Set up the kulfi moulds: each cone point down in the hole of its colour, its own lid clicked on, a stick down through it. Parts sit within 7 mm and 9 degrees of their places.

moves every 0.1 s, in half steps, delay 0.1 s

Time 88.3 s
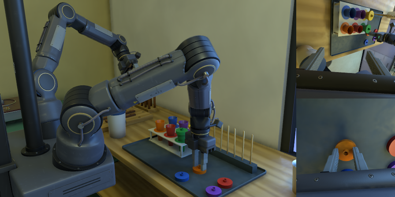C515 R544634500500600500558500419030e532523443 L486576599538576448545435438091e410495584

hold
hold
hold
hold
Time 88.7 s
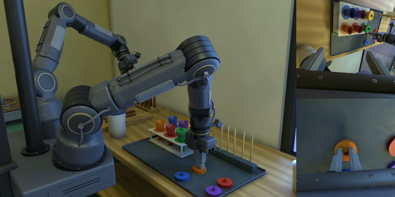C515 R544634500500600500558500419012e532523443 L486576599538576448545435438091e410495584

hold
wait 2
R499484499
R499464499e492484488
R499434499e484466479
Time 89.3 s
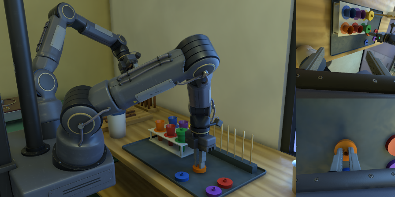C515 R544632500500600500558500419012e531523443 L486576599538576448545435438091e410495584

R497408500e472450477
R492398512501500499500e470448486
R484402529e472454498
R472420553503500497500e480466522
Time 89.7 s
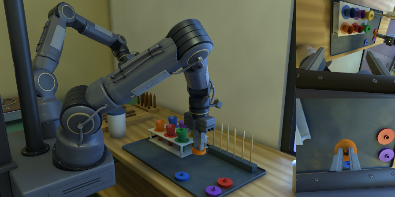C515 R543613502501600501558500419012e526513438 L486575599538576448545435438091e410495584

R461444575503500497500e491482546
R454470591503500494500e500498562
R453488595503500494500
R451496594504500496500
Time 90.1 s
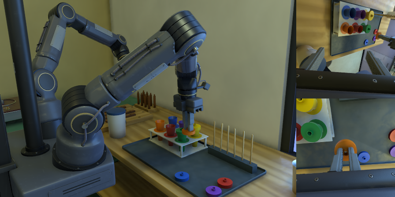C515 R535603519504600502558500419012e523508447 L486576599538576448545435438091e410495584

R451498594505500494500
R452498597505500494500
R453496595505500494500e491520581
R451496594505500494500e488522578
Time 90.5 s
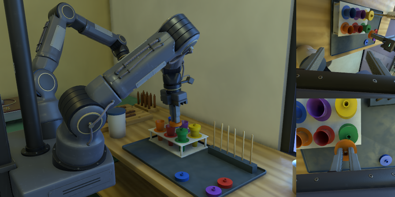C515 R525602541508600505558500419012e522510465 L486576599538576448545435438091e410495584

R451496594504500496500
R454496591504500496500
R457498585505498494500
R466502564
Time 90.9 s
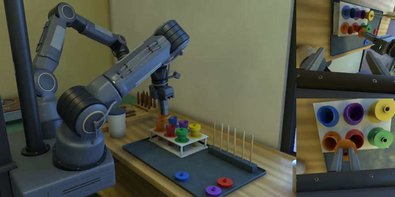C515 R515602562511599508558500419012e518514483 L486576599538576448545435438091e410495584

R478504539503500497500
R491502516
hold
R500498497
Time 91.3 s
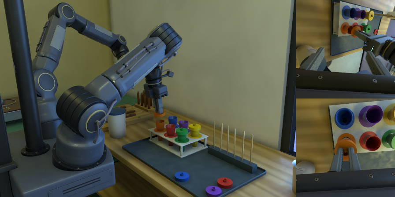C515 R511603570513599509558499419012e513517491 L486576599538576448545435438091e410495584

hold
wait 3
R501498496
hold
hold
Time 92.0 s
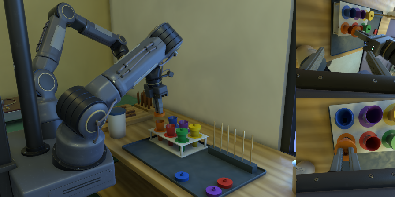C515 R511603569513599509558500419012e513517491 L486576599538576448545435438091e410495584

hold
R496510496e507512501
R494524495
R495530493
R497526494
